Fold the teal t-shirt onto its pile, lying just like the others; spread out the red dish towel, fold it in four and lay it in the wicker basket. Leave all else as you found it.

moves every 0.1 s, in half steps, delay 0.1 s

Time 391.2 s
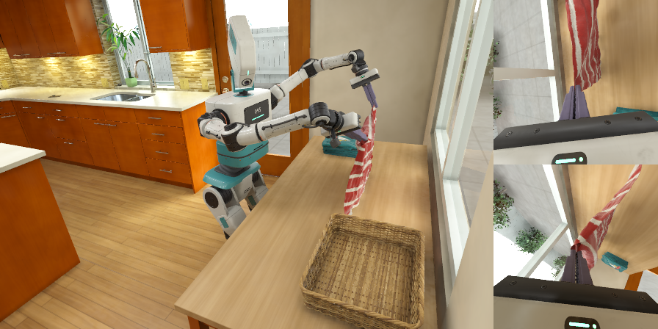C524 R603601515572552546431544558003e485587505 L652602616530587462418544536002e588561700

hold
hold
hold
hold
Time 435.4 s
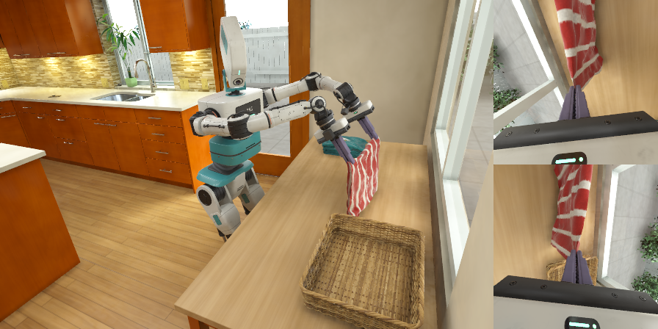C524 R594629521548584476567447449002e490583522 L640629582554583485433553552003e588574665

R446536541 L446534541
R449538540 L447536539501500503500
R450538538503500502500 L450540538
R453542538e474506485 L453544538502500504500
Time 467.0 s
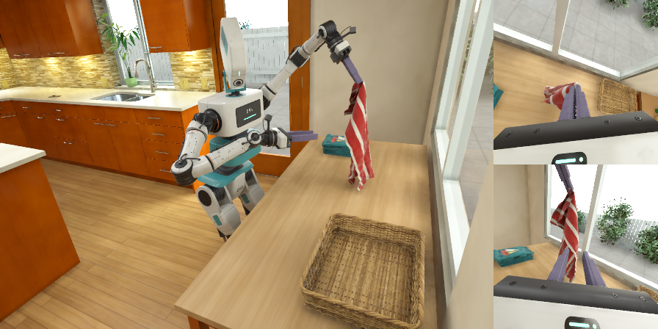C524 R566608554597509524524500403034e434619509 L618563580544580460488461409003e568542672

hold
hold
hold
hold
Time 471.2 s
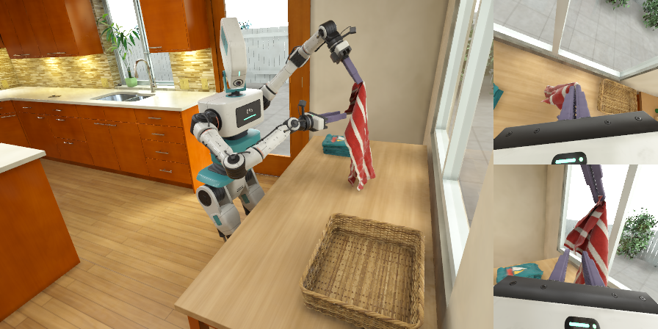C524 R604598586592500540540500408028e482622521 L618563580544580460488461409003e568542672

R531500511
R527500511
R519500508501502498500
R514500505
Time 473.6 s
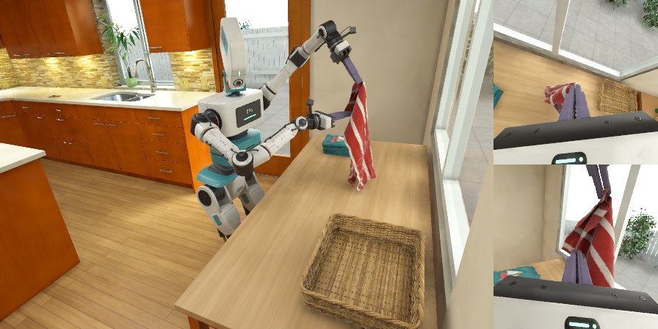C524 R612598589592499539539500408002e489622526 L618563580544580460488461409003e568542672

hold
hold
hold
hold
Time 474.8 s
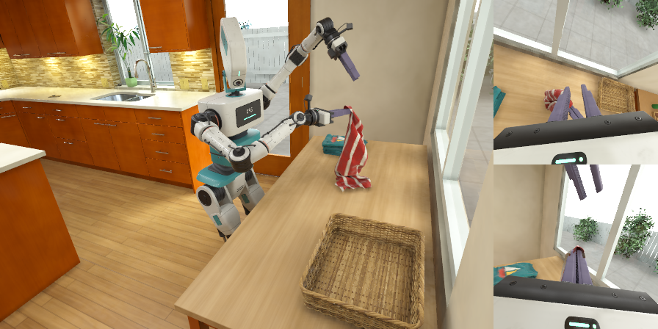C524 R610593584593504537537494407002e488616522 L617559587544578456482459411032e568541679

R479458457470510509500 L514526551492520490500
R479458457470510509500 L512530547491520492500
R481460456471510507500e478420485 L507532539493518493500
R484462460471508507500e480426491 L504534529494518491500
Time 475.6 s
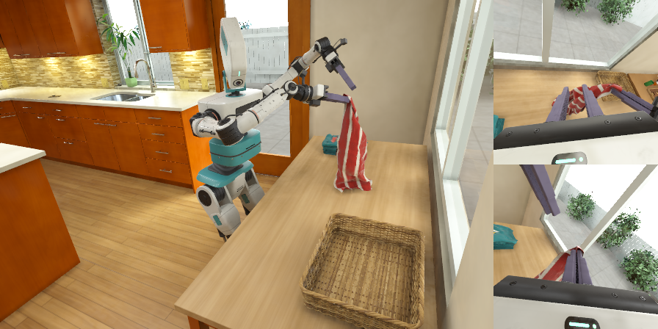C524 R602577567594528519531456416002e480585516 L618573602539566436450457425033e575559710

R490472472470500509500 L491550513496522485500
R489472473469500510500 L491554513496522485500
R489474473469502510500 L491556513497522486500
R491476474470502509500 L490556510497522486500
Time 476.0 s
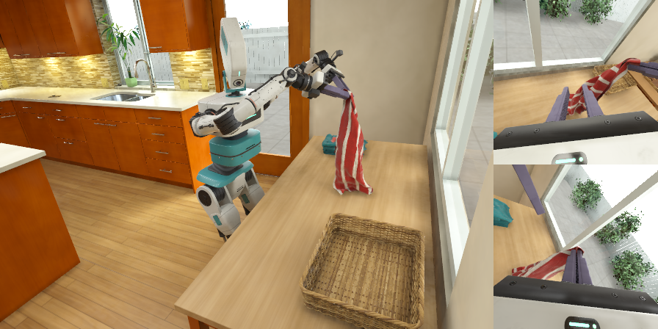C524 R600571561592538511534440428002e479575517 L617585605535560428434462436033e575571720

R492476473470500509500 L489556509497522486500
R492476473468500508500 L487556508497522486500
R492478476467500509500 L487556508496522485500
R494480477469498510500e500466517 L488554507496522485500
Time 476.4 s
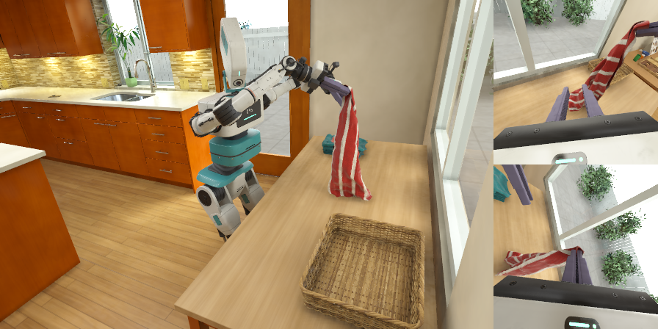C524 R598566555589545501538427444002e479568520 L614597607529555421420469449033e574582727

R494482477470494509500e498470513 L486552503496522485500
R492482476470492509500 L485552497494524484500
R492482476472492510500 L483554493494524484500
R493484478472490510500 L481552489494522484500
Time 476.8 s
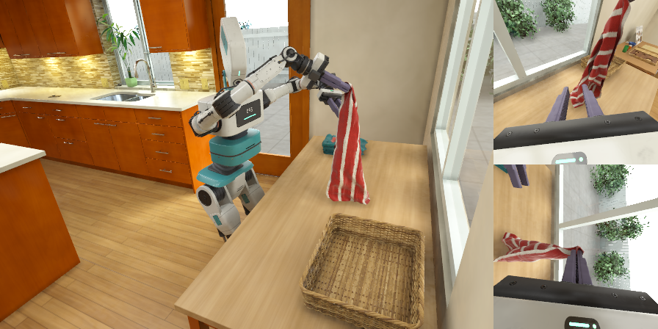C524 R597562550586551494546419464002e479562524 L611609607521548415409478465033e570590733

R493484478472490510500 L477552484495522482500
R494484477470490509500 L475552483495524482500
R495484479470490509500 L475552480492524483500
R495486482473492508500 L476550479494522484500
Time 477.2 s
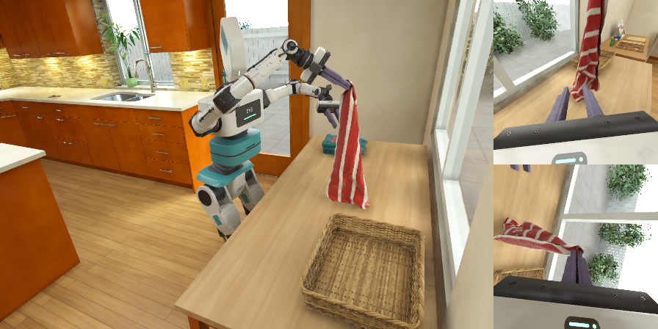C524 R595558545583555489554417486002e479558526 L606620603512542410402489482033e570593734

R497488483476492508500 L477546477496520485500
R497492486481494507500 L481536482496516488500
R497494491485496504500 L486526488497512491500
R497496493492498502500 L491516492
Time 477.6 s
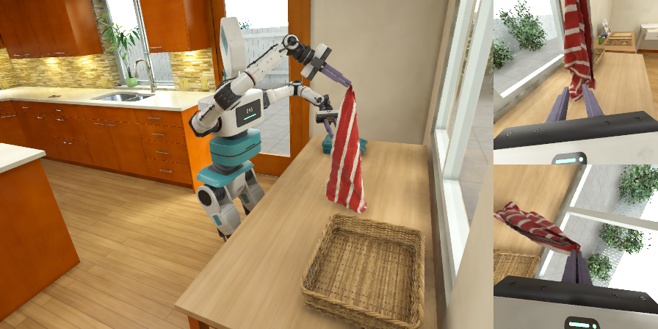C524 R595556542580557484559419502002e480556529 L601629599504538408400498495033e572594731

R499498497497498501500 L496506495499502497500
hold
hold
hold
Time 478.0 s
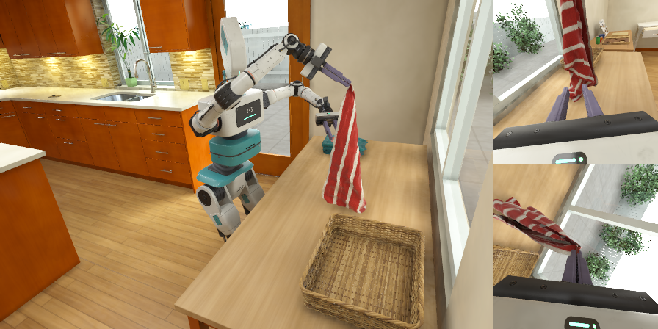C524 R594556541580557483559419505002e480555529 L601631598503538407400500497033e573595730

hold
hold
hold
hold
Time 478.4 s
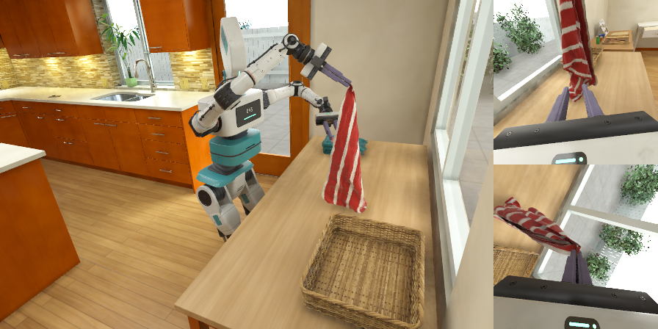C524 R594556541580557483559419505002e480555529 L601631598503538407400500497033e573595730

hold
hold
hold
hold
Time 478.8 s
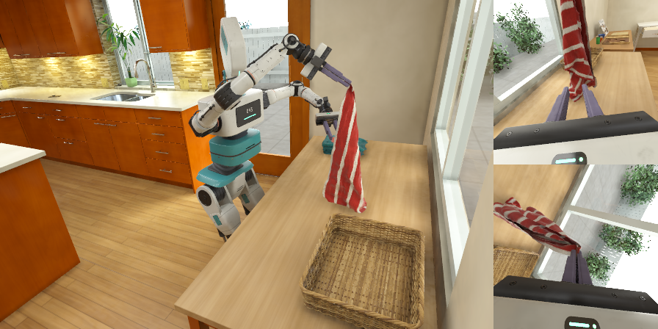C524 R594556541580557483559419505002e480555529 L601631598503538407400500497033e573595730

hold
hold
hold
hold
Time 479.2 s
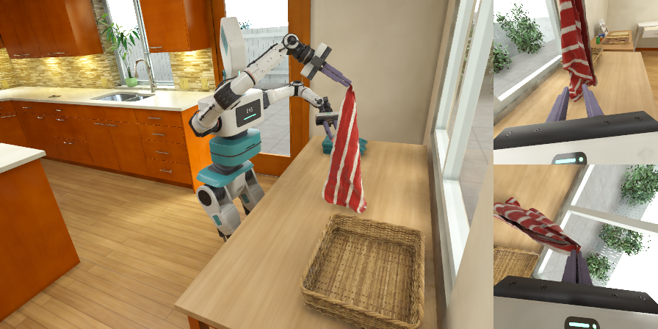C524 R594556541580557483559419505002e480555529 L601631598503538407400500497033e573595730

hold
hold
hold
hold
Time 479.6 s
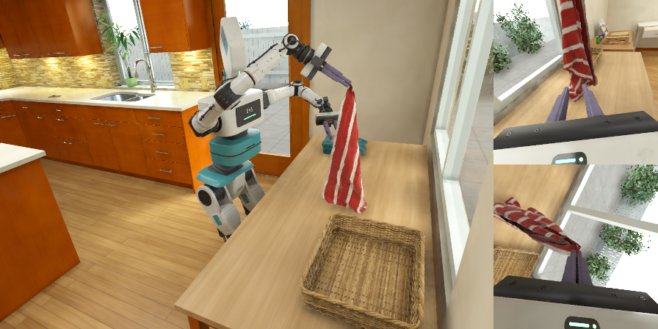C524 R594556541580557483559419505002e480555529 L601631598503538407400500497033e573595730

hold
hold
hold
hold
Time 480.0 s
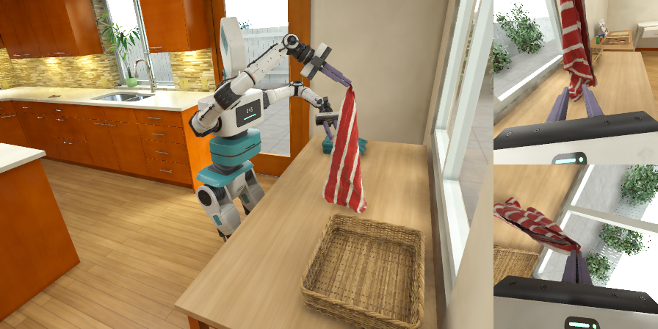C524 R594556541580557483559419505002e480555529 L601631598503538407400500497033e573595731

hold
hold
hold
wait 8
R500500500503502499500
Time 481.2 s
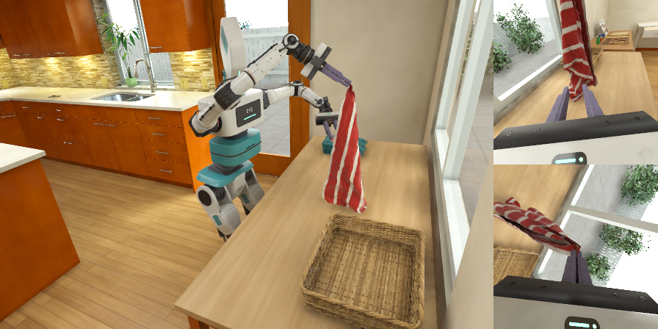C524 R594556541580557483559419505002e480555529 L601631598503538407400500497033e573595730

R500498500508506498500
R502496501515512496500
R502494501519514496500
R502492501525516495500
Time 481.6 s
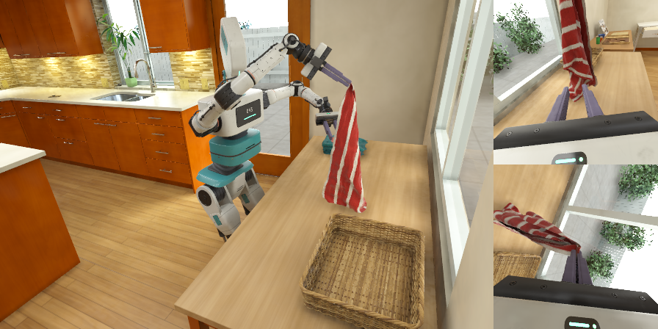C524 R595555541580557483557418495002e481555529 L601631598503538407400500497033e573595730

R502492501528520495500e500492507
R503494502529520493500e500492507
R503492502527520492500 Le497494501
R502492501529520493500
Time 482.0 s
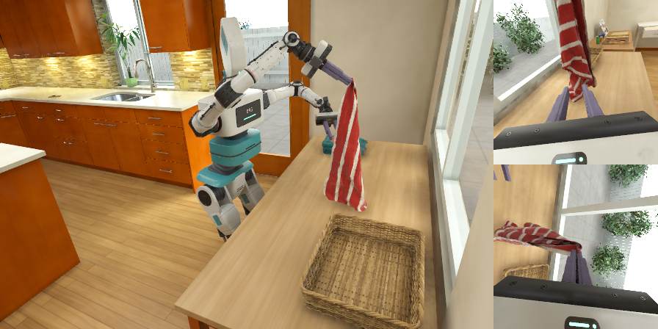C524 R595554542580557484552420470002e481554530 L601631598503538407400500497033e573595730

R502492501528522495500
R503492499528522495500
R502492501529520493500
R502492501529520493500
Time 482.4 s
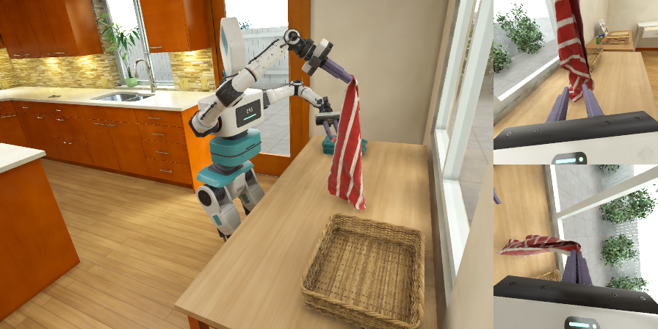C524 R596552542580558483541427446002e482553532 L601631598503538407400500497033e573594730

R503494499529520493500
R503492502529520493500
R503492502528520495500
R502492501528520495500
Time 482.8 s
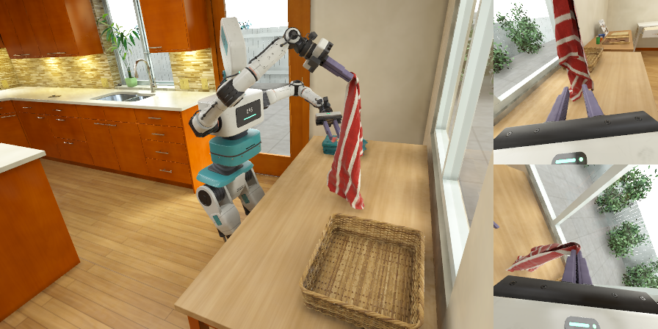C524 R596550542580557484528440426002e483553533 L601631598503538407400500497033e573594730

R502492501529520493500
R502494501526518494500
R502496501522516496500
R502496501517512497500
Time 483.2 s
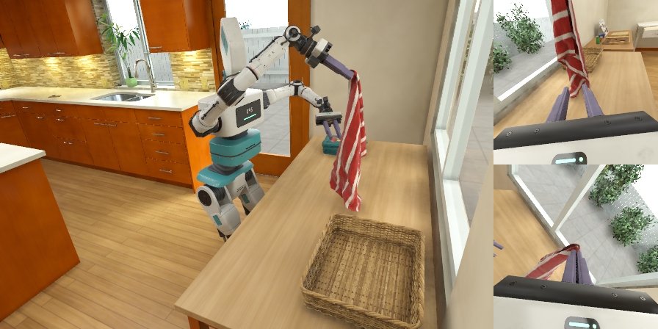C524 R597549542580558484515455412002e484553534 L601631598503538407400500497033e573594730

R502496501511508498500
hold
R500498500501502498500
hold
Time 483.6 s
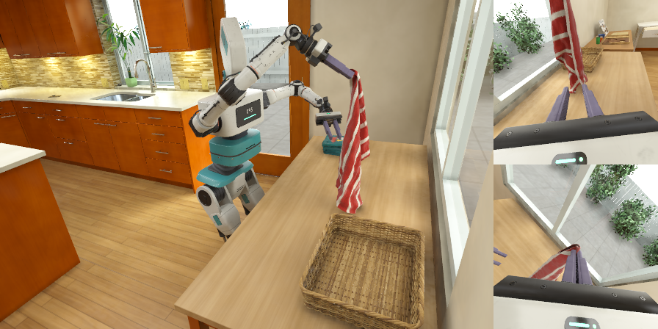C524 R597548543580558484509462408002e485553535 L601631598503538407400500497033e573594730

hold
hold
hold
hold
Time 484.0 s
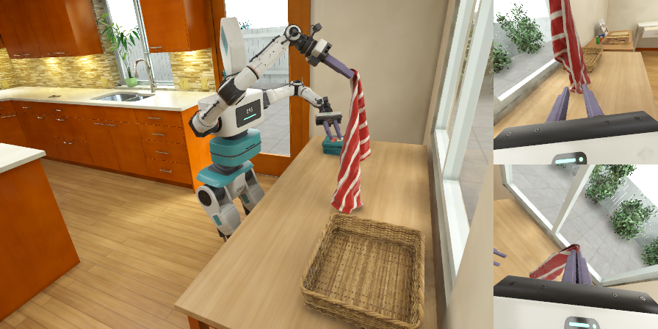C524 R597548543580557484509461408002e484553534 L601631598503538407400500497033e573594730

hold
hold
hold
hold
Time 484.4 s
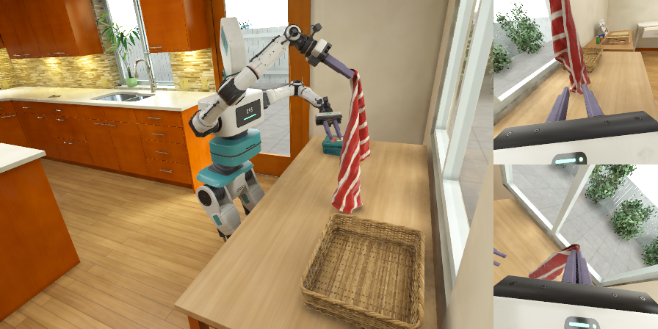C524 R597548543580557484509461408002e484553534 L601631598503538407400500497033e573594730

hold
hold
hold
hold
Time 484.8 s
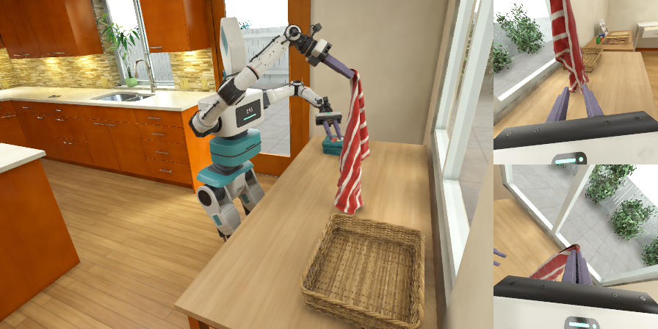C524 R597548543580557484509461408002e484553534 L601631598503538407400500497033e573594730

hold
hold
hold
hold
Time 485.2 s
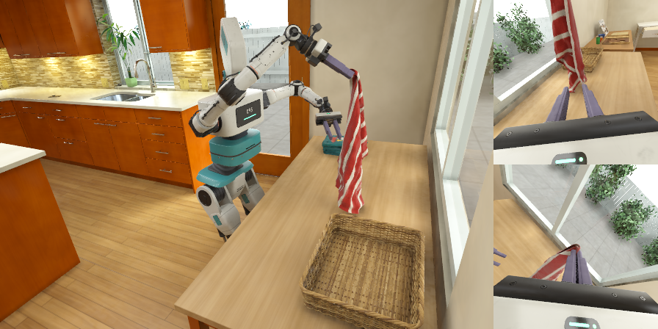C524 R597548543580557484509461408002e484553534 L601631598503538407400500497033e573594730

hold
hold
R497500501496496502500
R496500499492492504500
R494500501488490507500e495492504
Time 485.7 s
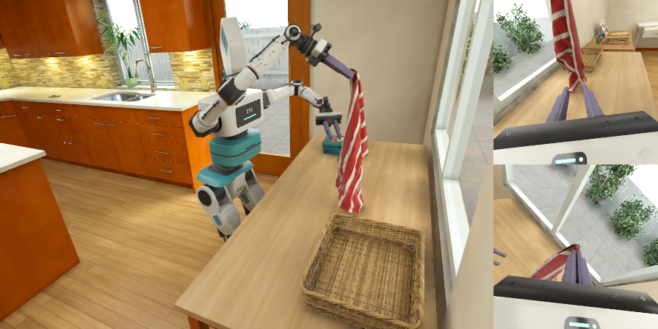C524 R597548543580558484510460409002e484553534 L601631598503538407400500497033e573594730

R491502503484486509500
R488502504482482512500
R486500503479478513500
R487500505477478513500
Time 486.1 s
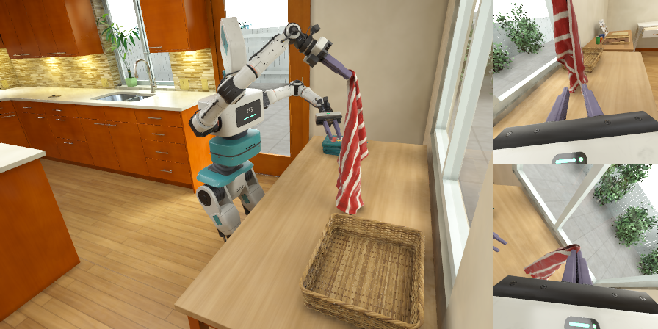C524 R595549543578561486523452415002e484551535 L601631598503538407400500497033e573594730

R486502503477478513500
R487502505477478513500
R488502504477478513500
R488502504477478513500
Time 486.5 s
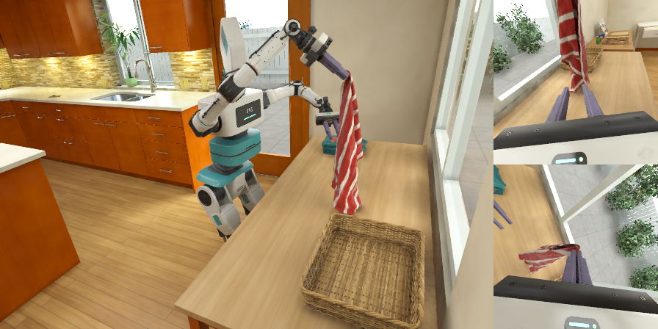C524 R592549544574566487541441431002e485550537 L601631598503538407400500497033e573594730

R486502503478478514500
R485502504478478514500
R487502505477478513500
R488502504477478513500
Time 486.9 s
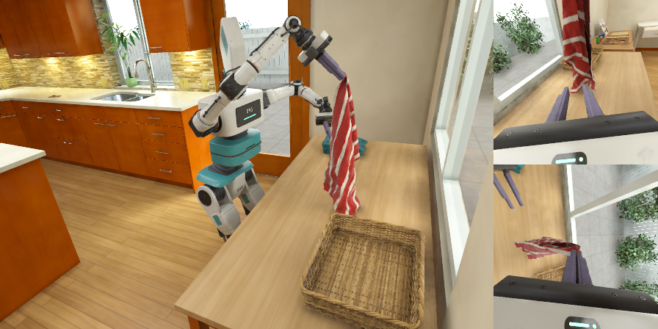C524 R589549545569572488558436450002e486549540 L601631598503538407400500497033e573594730

R486502503477478513500
R486502503477478513500
R486500503477478513500
R488500504477478513500
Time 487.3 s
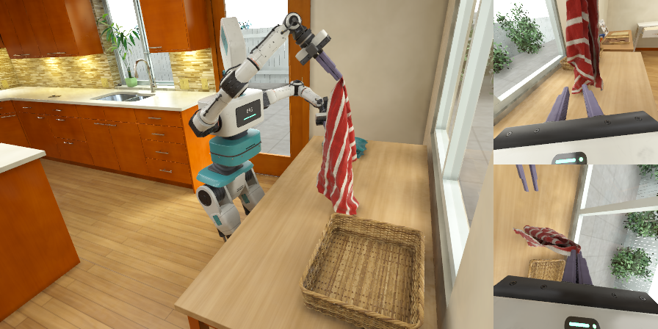C524 R586550545564576486571435472002e487547542 L601631598503538407400500497033e573594730

R487502505477478513500
R487502505477478513500e499488516
R486502503478478514500
R489500502479480513500
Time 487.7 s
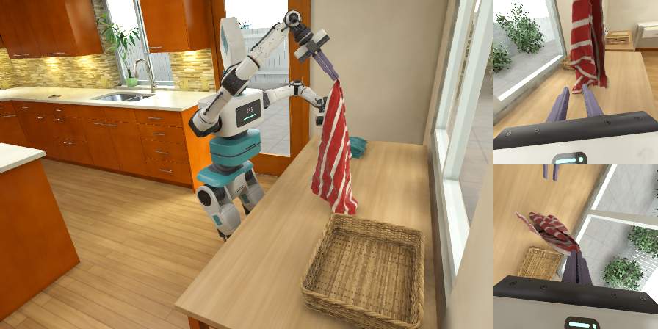C524 R583550546559579482580440497002e487545546 L601631598503538407400500497033e573594730

R491502503483484510500
R492502502487488508500
R494500501489490505500
R497500501
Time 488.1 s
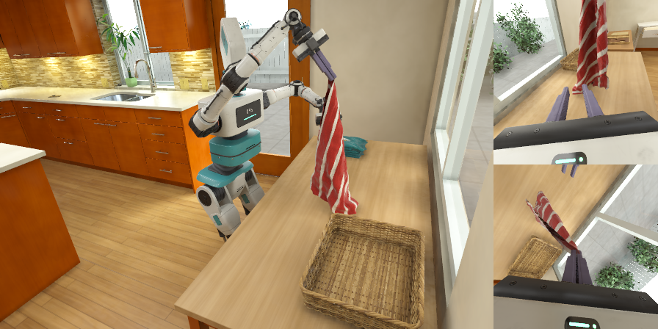C524 R581551547555581479584447514002e488544548 L601631598503538407400500497033e573594730

hold
hold
hold
hold
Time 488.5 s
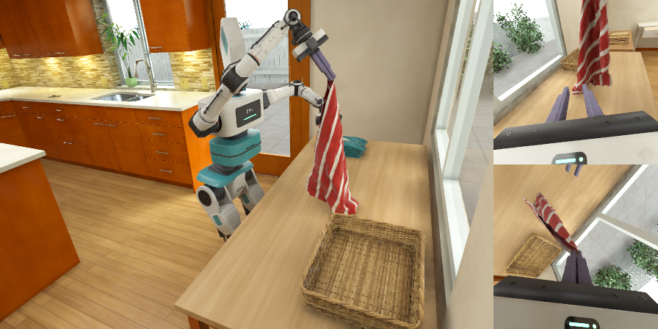C524 R580551547555581478584448518002e487544548 L601631598503538407400500497033e573594730

hold
hold
hold
hold
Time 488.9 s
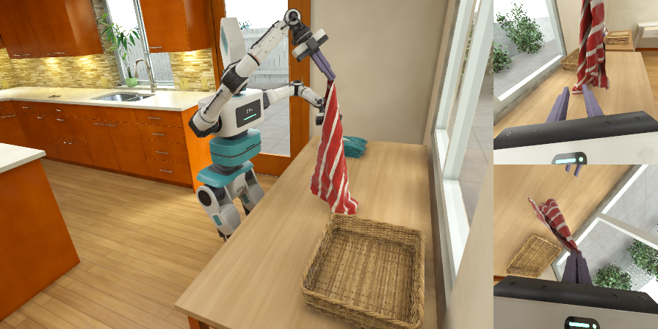C524 R580551547555581478584448517002e487544548 L601631598503538407400500497033e573594730

hold
hold
hold
hold
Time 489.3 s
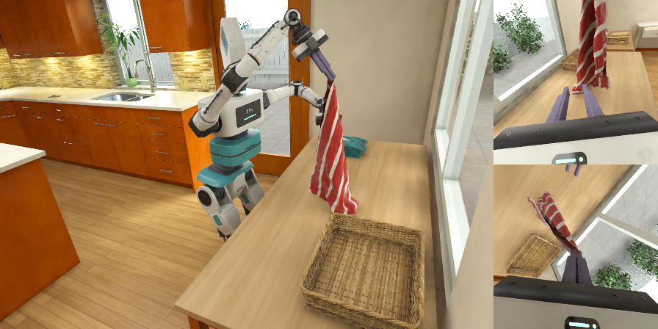C524 R580551547555581478584448517002e487544548 L601631598503538407400500497033e573594730

hold
hold
hold
hold
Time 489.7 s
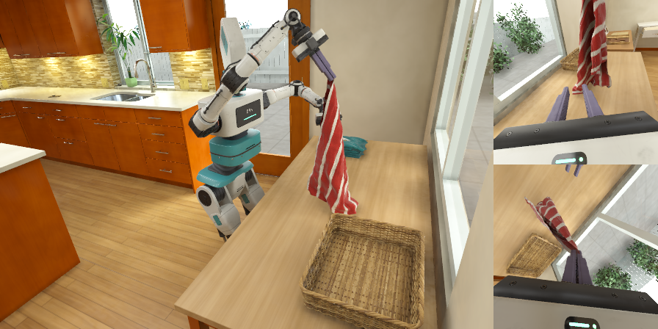C524 R580551547555581478584448517002e487544548 L601631598503538407400500497033e573594730

hold
hold
hold
hold
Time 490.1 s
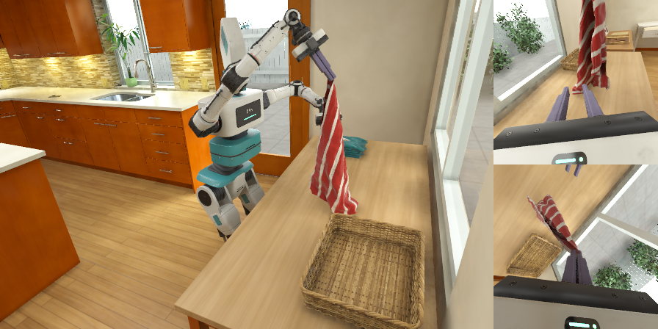C524 R580551547555581478584448517002e487544548 L601631598503538407400500497033e573594730

hold
hold
hold
hold
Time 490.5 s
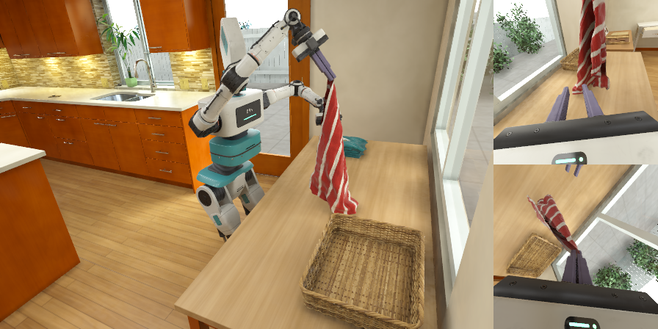C524 R580551547555581478584448517002e487544548 L601631598503538407400500497033e573594730

hold
hold
hold
hold
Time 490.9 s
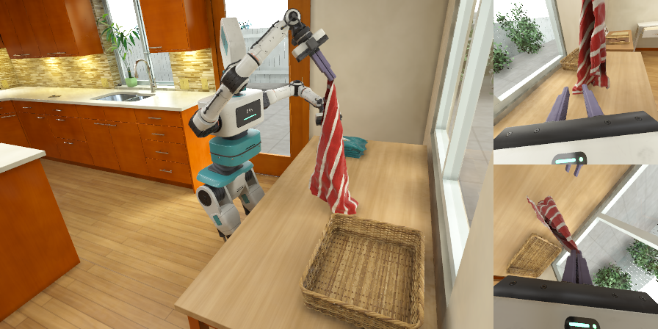C524 R580551547555581478584448517002e487544548 L601631598503538407400500497033e573594730

hold
hold
hold
hold
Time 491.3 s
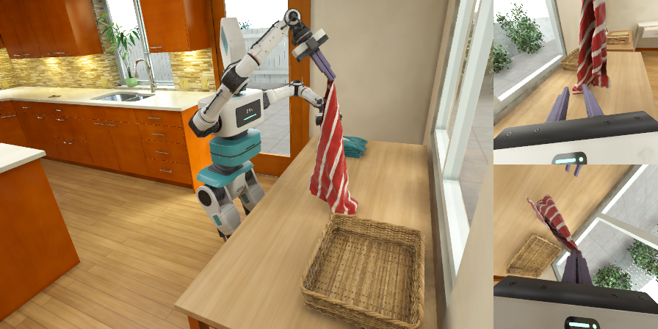C524 R580551547555581478584448517002e487544548 L601631598503538407400500497033e573594730

hold
hold
hold
hold
hold
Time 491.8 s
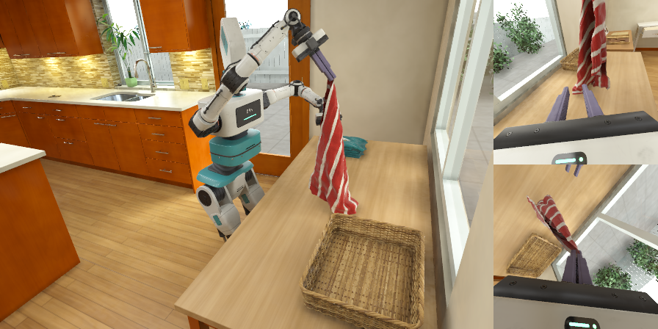C524 R580551547555581478584448517002e487544548 L601631598503538407400500497033e573594730

hold
hold
R496494502503504499500
R491488503507508497500
R487480505509510494500
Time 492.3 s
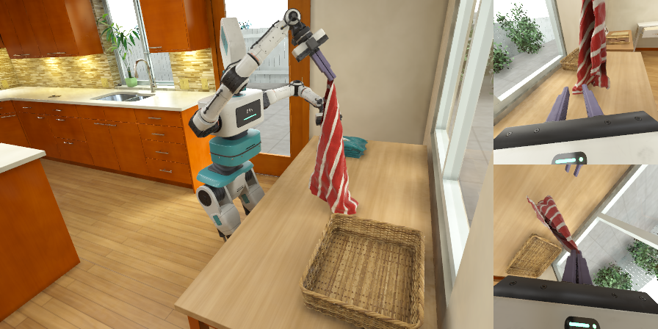C524 R580550547555581478584448516002e487544548 L601631598503538407400500497033e573594730

R482474505513514492500
R478468507517520490500
R477466509520522489500
R477468509520522489500
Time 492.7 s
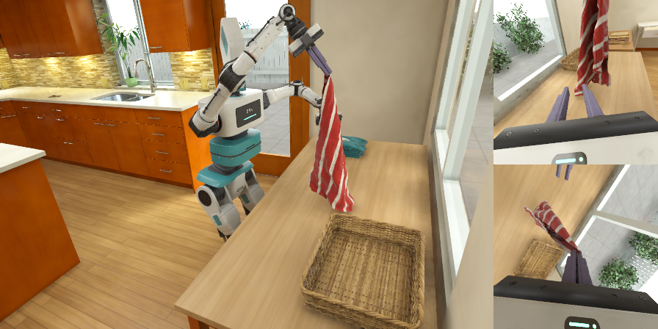C524 R577545548557580480581442501002e485542548 L601631598503538407400500497033e573594730

R480470508520522489500
R483476508520522489500
R487480505520522489500
R489484505520522492500
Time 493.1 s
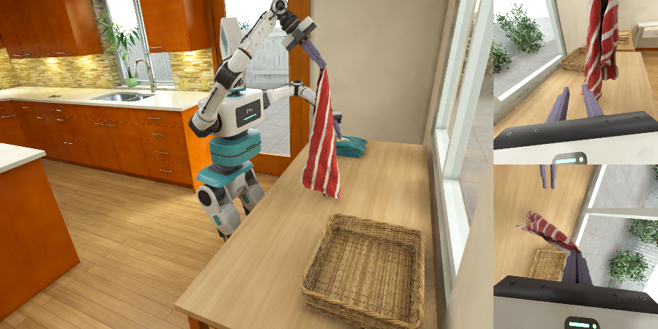C524 R572538550560578482575437479002e481540547 L601631598503538407400500497033e573594730

R492488504522524493500e491492503
R495492504523524494500e493492503
R493492503522522496500e496496502
R493492503522522496500e498498503
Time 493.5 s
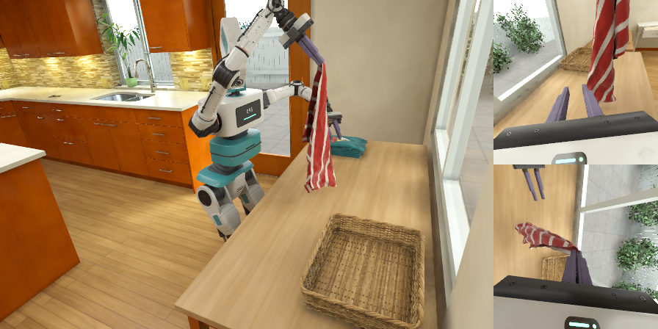C524 R570536551562577483565438456002e479539547 L601631598503538407400500497033e573594730

R495492504522522496500e495500504
R495492504522522496500
R494494501521522495500
R494494501522522493500
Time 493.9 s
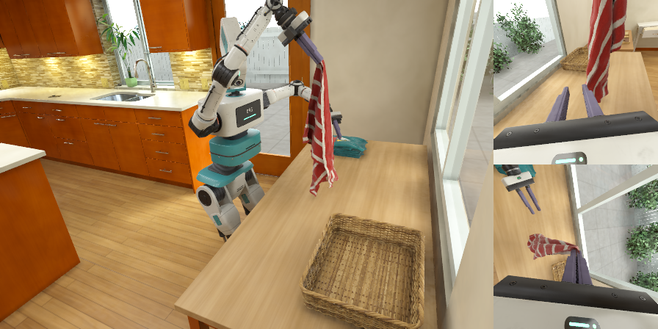C524 R569534551561578486555446436002e479538548 L601631598503538407400500497033e573594730

R494494501523522494500
R496494502522522496500
R498496503522522496500
R498496503522522496500
